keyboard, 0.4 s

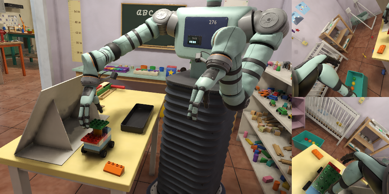R -169 310 625, 19 97 11, -30 17 -94, 81, tips 12 -11 103, 18 88 104, 3 87 106. L 154 196 472, 0 100 0, 61 0 79, 81, tips 13 10 103, 18 -89 104, 3 -90 105. Base. Camera 457, 2 33 94, 100 -5 0

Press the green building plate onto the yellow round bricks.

R> d5 r1 w11 k1 q1 j2 x13 thumb 0 14 1 index 0 -13 1 middle 0 -10 0
